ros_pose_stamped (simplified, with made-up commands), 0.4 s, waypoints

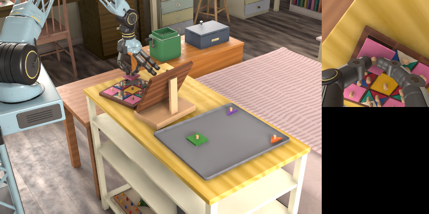R 611 438 72, 0 0 -100, 76 -65 0, 6, tips 0 -18 176, 30 126 156, 0 11 179, -30 126 156. Base. Camera -34 -1352 983, 35 79 -51, 90 -43 -4
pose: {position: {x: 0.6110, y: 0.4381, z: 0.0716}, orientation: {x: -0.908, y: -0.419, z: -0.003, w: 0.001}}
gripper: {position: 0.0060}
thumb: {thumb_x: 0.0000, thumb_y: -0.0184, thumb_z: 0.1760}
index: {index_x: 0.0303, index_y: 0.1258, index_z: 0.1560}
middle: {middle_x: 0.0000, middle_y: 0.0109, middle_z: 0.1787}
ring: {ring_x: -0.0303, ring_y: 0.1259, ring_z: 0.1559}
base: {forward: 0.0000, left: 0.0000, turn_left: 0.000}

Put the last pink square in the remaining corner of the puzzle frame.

pose: {position: {x: 0.6110, y: 0.4370, z: 0.0642}, orientation: {x: -0.907, y: -0.419, z: -0.027, w: -0.023}}
gripper: {position: 0.0000}
thumb: {thumb_x: 0.0000, thumb_y: -0.0127, thumb_z: 0.1739}
index: {index_x: 0.0303, index_y: 0.1276, index_z: 0.1541}
middle: {middle_x: 0.0000, middle_y: -0.0009, middle_z: 0.1738}
ring: {ring_x: -0.0303, ring_y: 0.1283, ring_z: 0.1532}
base: {forward: -0.0001, left: 0.0000, turn_left: 0.000}
